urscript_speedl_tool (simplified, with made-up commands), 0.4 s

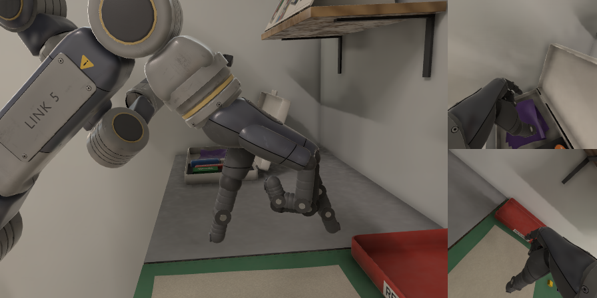R 45 161 349, 0 100 0, 100 0 7, 72, tips 15 -12 123, 15 106 124, 6 44 74, -10 40 66, -21 39 60. L -11 163 1061, 38 92 12, 7 10 -99, 52, tips 15 -1 125, 15 -92 126, 7 -44 74, -10 -41 66, -21 -39 59. Base. Camera 274, -1 22 98, 100 5 0

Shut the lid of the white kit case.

right: speedl(in_tool([0.000, 0.000, 0.000, 0.00, 0.00, 0.00]), a=5)
right: rq_move(64)
right: set_thumb([0.000, 0.000, 0.000])
right: set_index([0.000, 0.000, 0.000])
right: set_middle([0.000, 0.000, 0.000])
right: set_ring([0.000, 0.000, 0.000])
right: set_little([0.000, 0.000, 0.000])
left: speedl(in_tool([0.127, 0.038, -0.062, -0.08, 0.50, -0.04]), a=5)
left: rq_move(117)
left: set_thumb([0.000, 0.000, 0.000])
left: set_index([0.000, 0.000, 0.000])
left: set_middle([0.000, 0.000, 0.000])
left: set_ring([0.000, 0.000, 0.000])
left: set_little([0.000, 0.000, 0.000])
set_base([0.000, 0.000, 0.000])
